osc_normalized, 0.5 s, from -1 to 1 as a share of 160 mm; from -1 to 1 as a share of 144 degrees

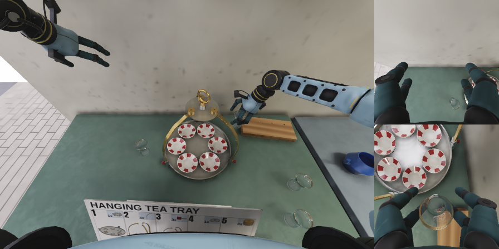R 552 -227 149, 7 34 -94, 99 -16 2, 68, tips 19 -42 131, 19 42 131, -19 26 133, -19 -27 133. L 581 328 409, 64 -1 -77, 0 -100 1, 108, tips 18 62 131, 19 -62 131, -19 -59 131, -19 59 131. Base. Head 0 52. Camera 129 0 637, 61 0 -79, 0 -100 0

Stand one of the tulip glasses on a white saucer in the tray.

[0.118, 0.399, -0.116, 0.028, 0.011, 0.088, -0.21, 0.000, 0.000, 0.000, 0.000, 0.000, 0.000, 0.000, 0.000, 0.000, 0.000, 0.000, 0.000, -0.001, 0.005, 0.000, 0.000, 0.000, 0.000, -0.93, 0.000, 0.000, 0.000, 0.000, 0.000, 0.000, 0.000, 0.000, 0.000, 0.000, 0.000, 0.000, 0.000, 0.000, 0.000, 0.000, 0.000]
